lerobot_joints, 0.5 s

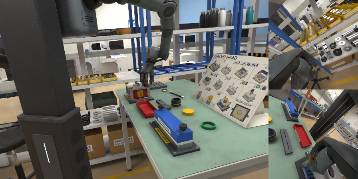R joints 61 58 -105 67 -53 73 29, 430 -277 107, 1 1 -100, -91 42 0, 27, tips 17 25 123, 25 68 124, 6 69 124, -13 40 67. L joints -39 49 -24 121 -19 -59 96, 301 375 88, 0 -1 -100, -71 -70 1, 12, tips 16 -32 123, 25 -61 124, 6 -61 125, -13 -40 67. Torso joints 860. Base. Camera -589 -522 377, 91 31 -28, 30 -95 -8
{"right_j1.pos": 61.2, "right_j2.pos": 57.7, "right_j3.pos": -104.6, "right_j4.pos": 67.2, "right_j5.pos": -53.1, "right_j6.pos": 73.5, "right_j7.pos": 29.0, "right_grip.pos": 28, "right_thumb_x.pos": 16.6, "right_thumb_y.pos": 24.7, "right_thumb_z.pos": 123.5, "right_index_x.pos": 25.5, "right_index_y.pos": 68.3, "right_index_z.pos": 124.4, "right_middle_x.pos": 5.6, "right_middle_y.pos": 68.7, "right_middle_z.pos": 124.4, "right_ring_x.pos": -13.1, "right_ring_y.pos": 40.1, "right_ring_z.pos": 66.7, "left_j1.pos": -39.4, "left_j2.pos": 49.4, "left_j3.pos": -23.6, "left_j4.pos": 120.6, "left_j5.pos": -18.9, "left_j6.pos": -58.9, "left_j7.pos": 96.2, "left_grip.pos": 13, "left_thumb_x.pos": 16.4, "left_thumb_y.pos": -32.2, "left_thumb_z.pos": 123.2, "left_index_x.pos": 24.8, "left_index_y.pos": -61.1, "left_index_z.pos": 124.1, "left_middle_x.pos": 5.6, "left_middle_y.pos": -61.0, "left_middle_z.pos": 124.5, "left_ring_x.pos": -13.1, "left_ring_y.pos": -39.8, "left_ring_z.pos": 66.5, "t1.pos": 860.4, "forward.pos": 0.0, "left.pos": 0.0, "turn_left.pos": 0.0}

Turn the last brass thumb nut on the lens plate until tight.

{"right_j1.pos": 66.1, "right_j2.pos": 52.9, "right_j3.pos": -109.2, "right_j4.pos": 66.2, "right_j5.pos": -60.5, "right_j6.pos": 77.9, "right_j7.pos": 17.6, "right_grip.pos": 28, "right_thumb_x.pos": 16.5, "right_thumb_y.pos": 25.0, "right_thumb_z.pos": 123.5, "right_index_x.pos": 25.2, "right_index_y.pos": 67.6, "right_index_z.pos": 124.4, "right_middle_x.pos": 5.6, "right_middle_y.pos": 67.9, "right_middle_z.pos": 124.3, "right_ring_x.pos": -13.1, "right_ring_y.pos": 40.1, "right_ring_z.pos": 66.8, "left_j1.pos": -39.3, "left_j2.pos": 49.3, "left_j3.pos": -23.7, "left_j4.pos": 120.5, "left_j5.pos": -19.0, "left_j6.pos": -58.8, "left_j7.pos": 96.2, "left_grip.pos": 13, "left_thumb_x.pos": 16.4, "left_thumb_y.pos": -32.3, "left_thumb_z.pos": 123.2, "left_index_x.pos": 24.6, "left_index_y.pos": -61.2, "left_index_z.pos": 124.1, "left_middle_x.pos": 5.6, "left_middle_y.pos": -61.1, "left_middle_z.pos": 124.5, "left_ring_x.pos": -13.2, "left_ring_y.pos": -39.8, "left_ring_z.pos": 66.6, "t1.pos": 861.1, "forward.pos": 0.0, "left.pos": 0.0, "turn_left.pos": 0.0}
